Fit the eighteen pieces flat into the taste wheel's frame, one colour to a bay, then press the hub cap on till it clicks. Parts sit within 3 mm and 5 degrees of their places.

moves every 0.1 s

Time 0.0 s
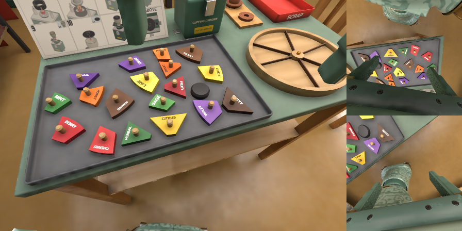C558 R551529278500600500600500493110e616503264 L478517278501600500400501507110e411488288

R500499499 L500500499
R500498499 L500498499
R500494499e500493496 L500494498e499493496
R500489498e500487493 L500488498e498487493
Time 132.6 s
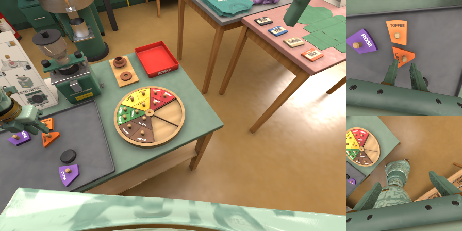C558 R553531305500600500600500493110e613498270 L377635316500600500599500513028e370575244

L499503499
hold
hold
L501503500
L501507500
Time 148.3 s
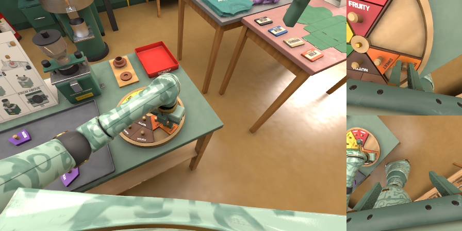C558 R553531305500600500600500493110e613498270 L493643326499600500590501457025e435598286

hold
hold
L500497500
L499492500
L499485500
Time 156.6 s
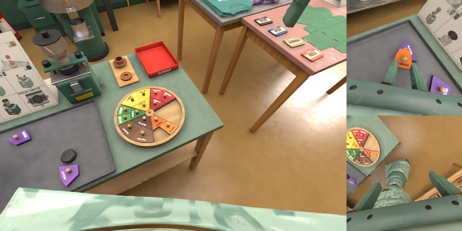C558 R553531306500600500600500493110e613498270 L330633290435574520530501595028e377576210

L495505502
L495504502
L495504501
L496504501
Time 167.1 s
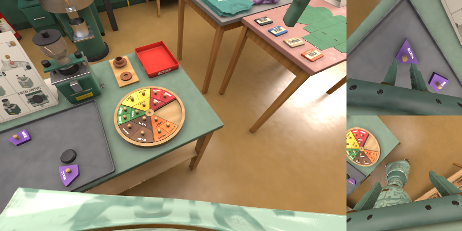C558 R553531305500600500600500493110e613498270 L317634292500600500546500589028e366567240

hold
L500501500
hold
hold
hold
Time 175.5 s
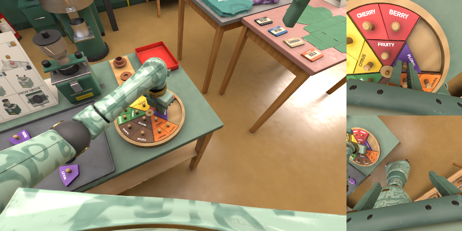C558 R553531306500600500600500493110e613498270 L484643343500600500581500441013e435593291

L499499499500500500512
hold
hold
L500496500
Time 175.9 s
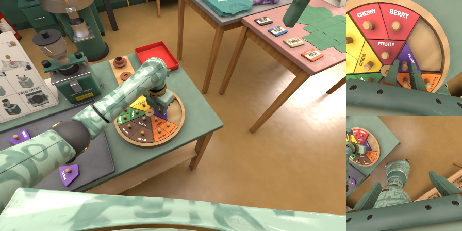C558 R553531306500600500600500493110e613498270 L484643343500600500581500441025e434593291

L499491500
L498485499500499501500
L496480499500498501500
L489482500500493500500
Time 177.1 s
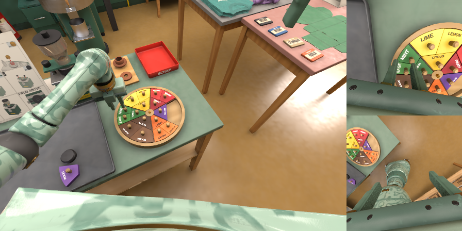C558 R553531306500600500600500493110e613498270 L439634342501600500594499535028e403591281

L432501491499456501500e463490475
L434501489499457501500e465489475
L436500487499458500500e467488474
L435500484499457500500e469486472
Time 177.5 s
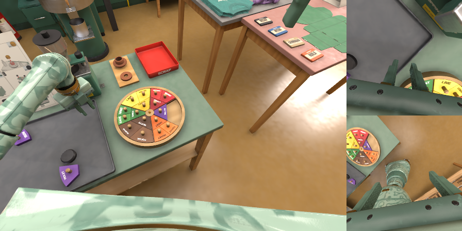C558 R553531306500600500600500493110e613498270 L411634338500600500554500584028e388586270

L435500483499457500500e472484472
L434500481499456500500e474483472
L436500479499456500500e476482473
L437501477499457500500e479482473
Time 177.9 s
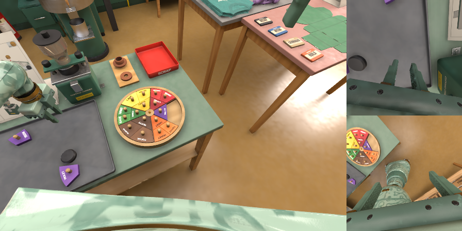C558 R553531306500600500600500493110e613498270 L383634330500600500492500600028e376579258

L438501475499458500500e483483475
L440500474499459500500e486484477
L444500474499461500500e488485481
L454500478499468501500e492490485
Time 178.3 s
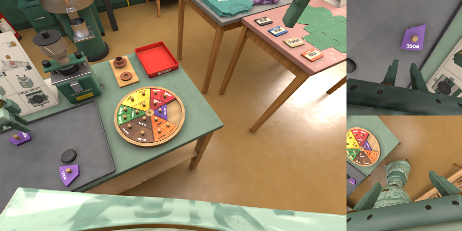C558 R553531306500600500600500493110e613498270 L360634321501600500442500581028e370573249

L466500483500476501500
L480501489500486501500
L489503494499493500500
L496503498
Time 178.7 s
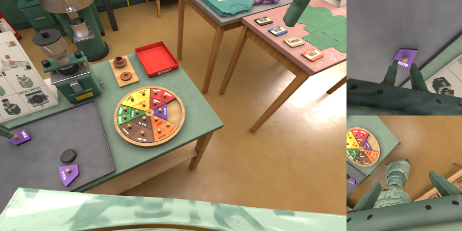C558 R553531305500600500600500493110e613498270 L347635314500600500419500559028e369571246

hold
L501501499500500501500
hold
hold
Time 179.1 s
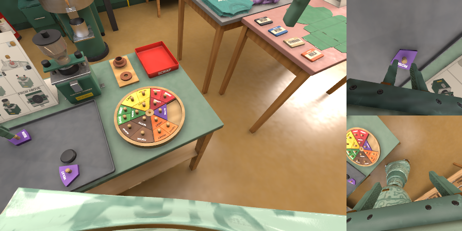C558 R553531305500600500600500493110e613498270 L347635314500600500419500559028e369571246

hold
L500502501
L500506501
L500512500
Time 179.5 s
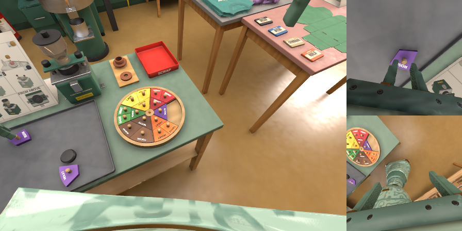C558 R553531305500600500600500493110e613498270 L347637314500600500419500559028e369572246

L500517501
L500517501
L501513500
L501508499
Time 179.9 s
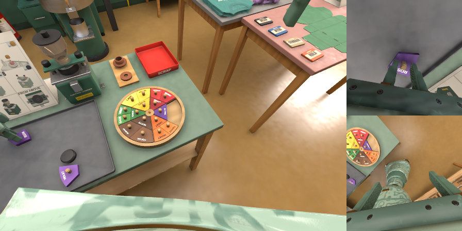C558 R553531305500600500600500493110e613498270 L347644314500600499419500559028e371575248

L501504500501500500472
L500501500
L499500500500500500500
hold
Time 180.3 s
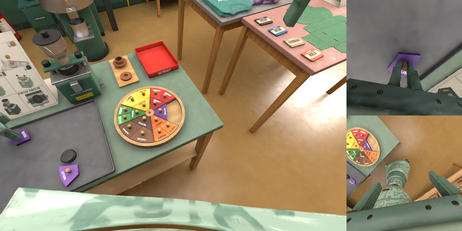C558 R553531305500600500600500493110e613498270 L347644315500600500419500559013e372576248

L500499499
L500494499
L500488499
L500478499
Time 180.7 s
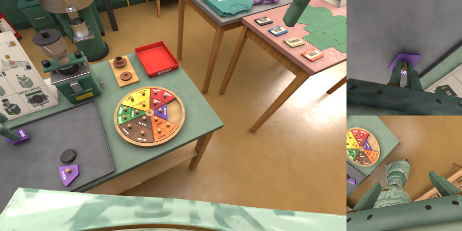C558 R553531305500600500600500493110e613498270 L347641314500600500419500559013e371575247

L501471499
L506471498500501500500
L515478496500503500500
L530487493499506499500e498496487
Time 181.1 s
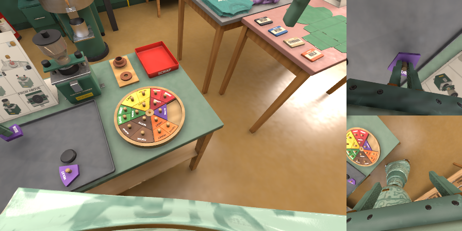C558 R553531305500600500600500493110e613498270 L352631314499600501421499561013e367568244

L544494491499508499500e500501486
L554498490500510500500e501502487
L561499491500511500500e501502491
L563499493500511499500e501501499
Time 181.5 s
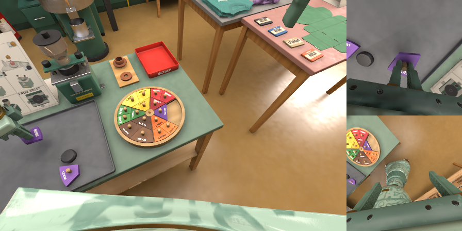C558 R553531306500600500600500493110e613498270 L375630310499600500431499572013e367569238

L564500494499512499500e501502507
L562499497499512499500e502504514
L562499499500512499500e505510519
L562499502500512499500e511518524
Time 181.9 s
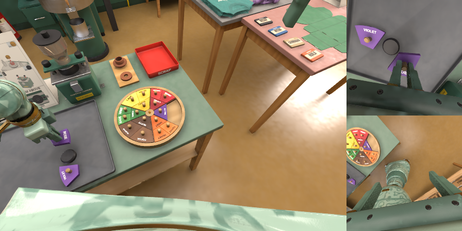C558 R553531306500600500600500493110e613498270 L398630309499600500442499582013e368571243

L563499504500512499500e517524528
L562499506500512499500e522527531
L562499507501512499500e528529534
L561499510501512499500e533528537
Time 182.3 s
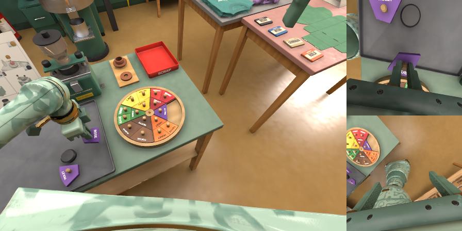C558 R553531306500600500600500493110e613498270 L427630311500600500459500591013e377582256

L561499512500512500500e537525539
L560499513500512500500e541520539
L560498515501512500500e544516538
L559498517501512499500e547513536
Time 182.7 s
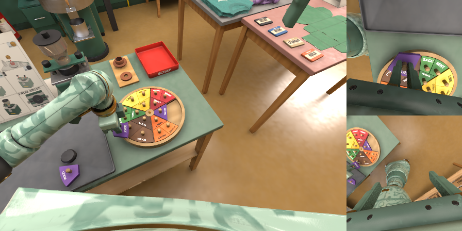C558 R553531306500600500600500493110e613498270 L453630317499600500476500597013e395591273

L559499519500512499500e549510534
L558499521500512499500e552507531
L557498523501512500500e555504527
L555498524501511500500e555501522
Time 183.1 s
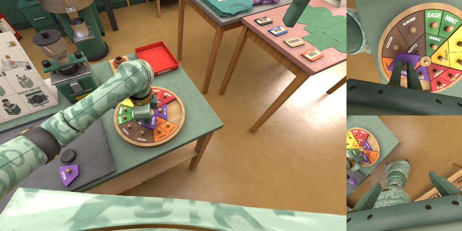C558 R553531305500600500600500493110e613498270 L477630326499600499493501600013e417593287

L554499524501511499500
L547502522501509499500
L537505519501507499500
L524511513501505499500
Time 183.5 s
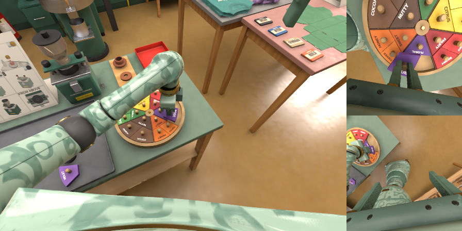C558 R553531305500600500600500493110e613498270 L496632335499600499506501600013e438591293

L513517508
L505518503
L501516501500500499500
L499510500
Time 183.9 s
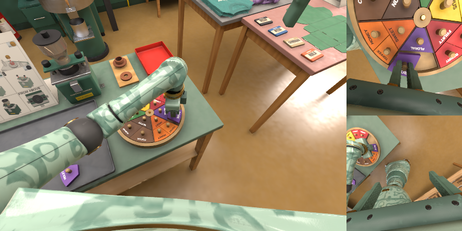C558 R553531306500600500600500493110e613498270 L498639337499600500508500600013e443592292

L499505500
hold
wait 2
L500501499
hold
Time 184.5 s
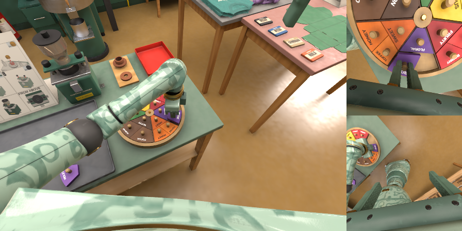C558 R553531306500600500600500493110e613498270 L498639337500600500507500600013e443592292

L500502500
L500503500
L500504500
L500504499
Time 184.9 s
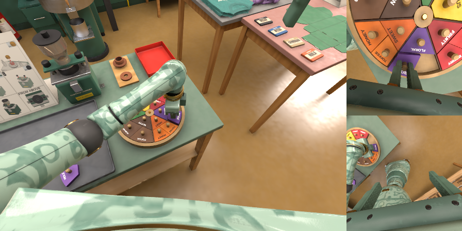C558 R553531306500600500600500493110e613498270 L498641337500600500507500600013e443593292

L500504499
L500505499
L499505500
L499504499
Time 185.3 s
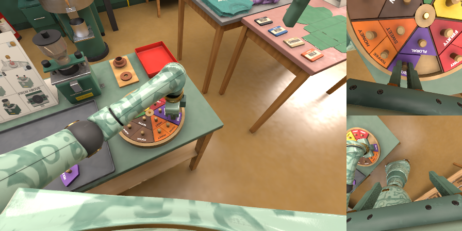C558 R553531306500600500600500493110e613498270 L498643337500600500508500600013e443593291

hold
hold
L500501499500500500512
hold
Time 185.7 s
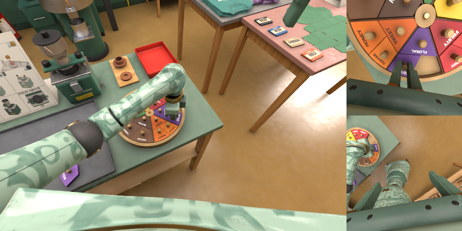C558 R553531306500600500600500493110e613498270 L498643337500600500508500600013e443593291

L500500499
hold
L500498500
L500494500
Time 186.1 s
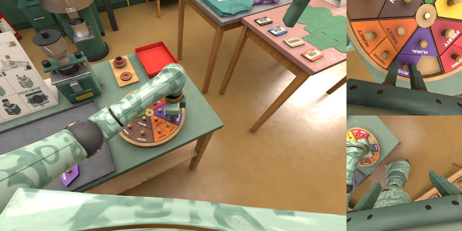C558 R553531306500600500600500493110e613498270 L498643337500600500507500600025e443593291

L500488500
L499482500500499500500
L496480500500498500500
L486484500500492500500
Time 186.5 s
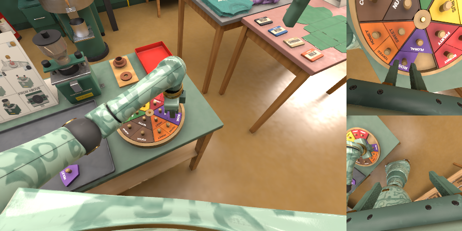C558 R553531306500600500600500493110e613498270 L497636337500600500505500600025e442592292

L474491501500484500503e482503497
L459497501499473500500e471506492
L446499500499464500500e461506489
L440500497499459500500e455505485
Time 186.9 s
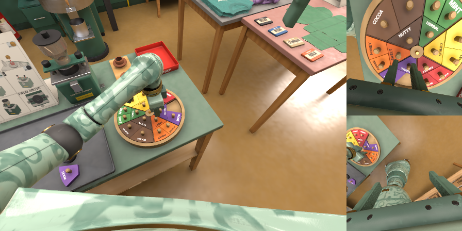C558 R553531306500600500600500493110e613498270 L481635337500600500469500595028e429594289

L440501493499458500500e453503482
L441501488499457500500e453501479
L443500484499456500500e453499477
L446500480499456500500e454496474
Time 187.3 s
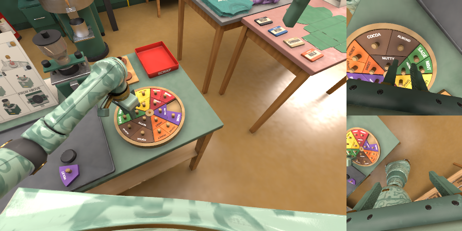C558 R553531306500600500600500493110e613498270 L456634333500600501419500558028e409595280

L449501476498456500500e456493471
L451501472498456500500e457490466
L453501467499456500500e458487462
L456501463499456500500e459484459
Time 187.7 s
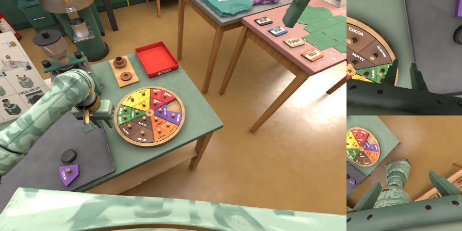C558 R553531306500600500600500493110e613498270 L433634320500600501401500489028e391591266

L458501458498455500500e459479455
L462501454498456500500e462473452
L464502450499456500500e465467449
L467501448499458500500e469463447
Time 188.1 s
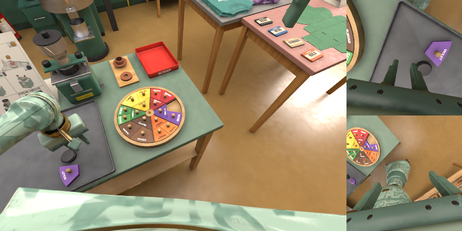C558 R553531306500600500600500493110e613498270 L417635300500600501427500432028e374580246

L472500451499462500500e478465450
L479500459499470500500e489475456
L486502469499478500500
L491504480499487500500
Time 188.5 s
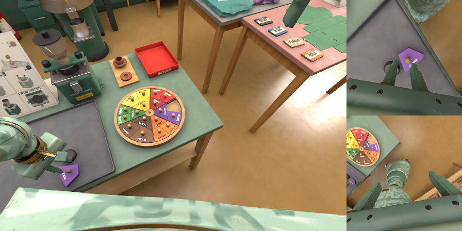C558 R553531306500600500600500493110e613498270 L409634286500600501457501410028e369570227

L495504490499494501500
L498503496
L500502499
L500501500500500500500
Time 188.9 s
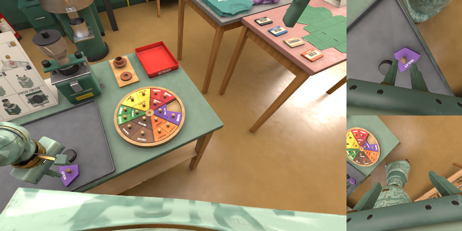C558 R553531306500600500600500493110e613498270 L408636283500600500462500407028e369570223

hold
hold
hold
L500503500
L500506501
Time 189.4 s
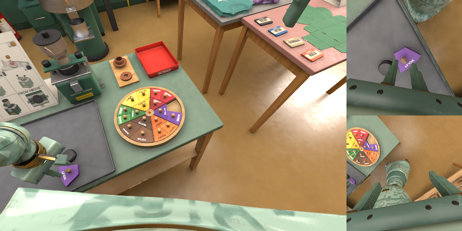C558 R553531306500600500600500493110e613498270 L408637283500600500462500407028e369570223

L500512501
L500517500
L500516500
L501513500
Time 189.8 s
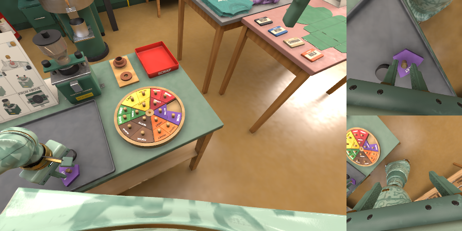C558 R553531306500600500600500493110e613498270 L408643283500600500462500407028e371574223

L501508500
L500504500500500500472
hold
hold
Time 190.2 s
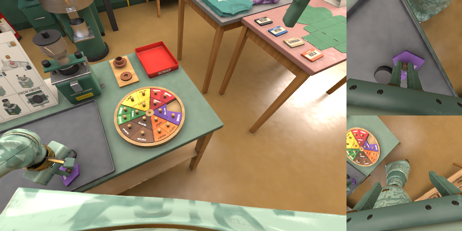C558 R553531306500600500600500493110e613498270 L408645284500600500462500407013e372575223

hold
hold
L500494499
L500488499
L500478499e493488501
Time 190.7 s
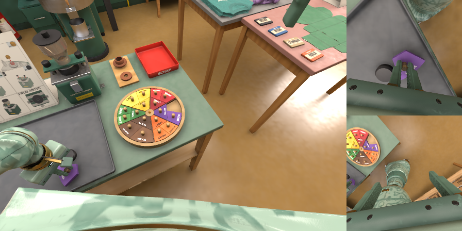C558 R553531306500600500600500493110e613498270 L408642283500600500462500407013e371574223

L500471500500501500500
L504472501500504500500
L511479504500510500500
L522487510500520500500e493495532
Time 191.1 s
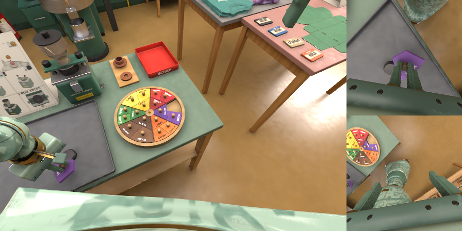C558 R553531306500600500600500493110e613498270 L411631285500600500452500412013e367567227

L532494514500530500500e499507541
L538497518500537500500e510524542
L542498520500541499500e521537539
L544499522501542499500e529541539
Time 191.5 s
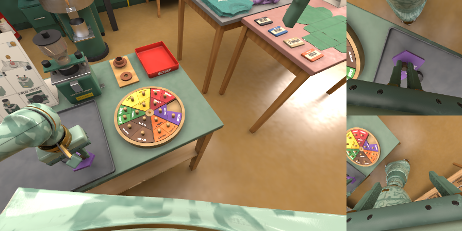C558 R553531306500600500600500493110e613498270 L425630291499600499418499443013e371576244

L544499524501543499500e533538540
L543498525501543500500e535531540
L542498525501543500500e537525539
L542499526501544500500e538521537
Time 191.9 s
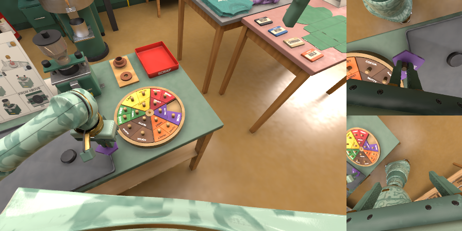C558 R553531306500600500600500493110e613498270 L446630303499600500401499511013e386590261

L540499526501543500500e539516535
L540498528501543500500e536508536
L539499528500543499500e535503535
L538499529500543499500e534498534
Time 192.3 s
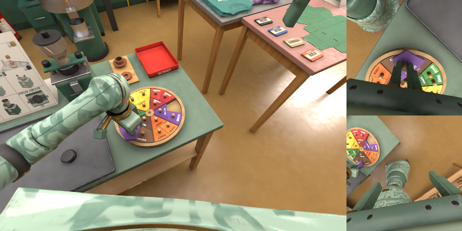C558 R553531306500600500600500493110e613498270 L463630315499600499427500569013e402594277

L537499530501542499500e535498529
L536498532502543499500e540500524
L536499532501542499500e543502519
L536499534501543500500e546501517
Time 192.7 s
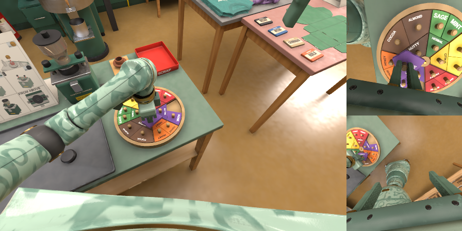C558 R553531306500600500600500493110e613498270 L478630328499600499482501598013e419593288

L534499535502542500500e546498515
L533499535502542499500
L531499534501540499500
L526501530501535499500
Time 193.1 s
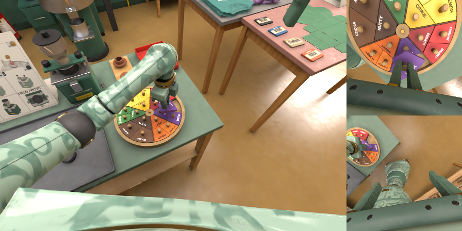C558 R553531305500600500600500493110e613498270 L492630343499600499542502591013e439589295

L521505525502529499500
L514511517502519499500
L507517510501510499500
L503518505501505499500
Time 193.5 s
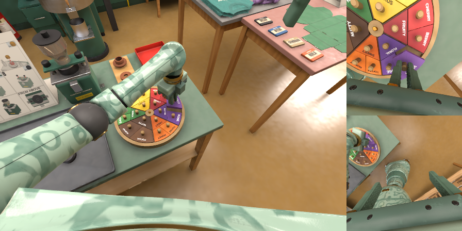C558 R553531305500600500600500493110e613498270 L497634349499600499563501577013e448585298

L500516502
L499511500
L499506499
hold
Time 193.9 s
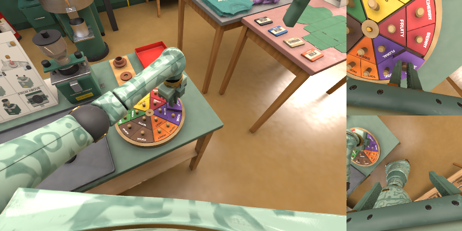C558 R553531305500600500600500493110e613498270 L497639350500600500564500577013e448586298

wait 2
L500500500
L499502500499499501500
L499502501
L500503500500500501500
